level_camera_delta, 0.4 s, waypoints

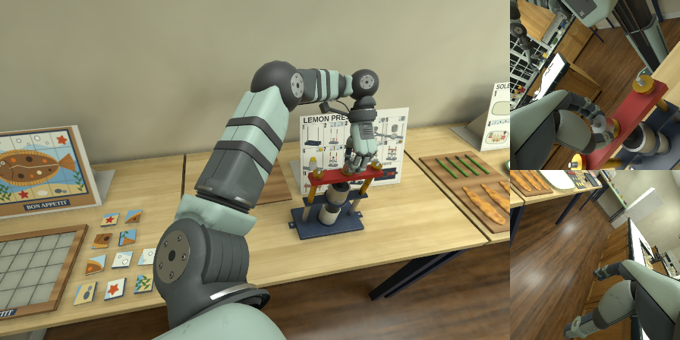R 447 370 -117, 0 100 0, 100 0 0, 81, tips 13 -8 103, 20 86 105, 5 88 106, -9 34 55. L 255 421 417, 0 100 0, -10 0 99, 21, tips 14 -20 104, 20 -53 106, 6 -52 105, -8 -36 47. Base. Head 65 46. Camera 1553, 0 72 69, 100 0 0

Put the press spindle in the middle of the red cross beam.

R500500501t500500500i500502500m500500500r500500500 L500498501500492500503t500502500i500498500m500499500r500500500 B500500500
